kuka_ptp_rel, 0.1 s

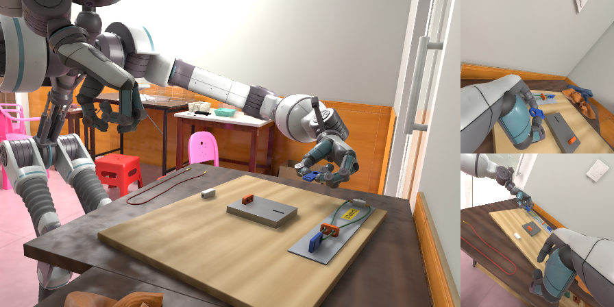R joints 4 123 35 132 80 -41 48, 623 -197 933, 0 -1 -100, 89 45 0, 8, tips 24 38 133, 27 78 135, 8 55 93. L joints 102 48 -69 83 122 -33 20, 896 113 846, -13 -89 -44, -99 14 1, 7, tips 24 -37 133, 27 -74 135, 9 -55 79. Torso joints 271. Base. Camera 1256 -577 1078, -63 74 -24, 75 66 6

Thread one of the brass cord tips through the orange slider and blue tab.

R: PTP_REL {A1 -0.03, A2 0.06, A3 0.03, A4 -0.01, A5 -0.01, A6 0.00, A7 0.05}
R: GRIP(7.7)
L: PTP_REL {A1 -0.08, A2 0.13, A3 0.05, A4 0.05, A5 0.17, A6 -0.06, A7 -0.16}
L: GRIP(0.0)
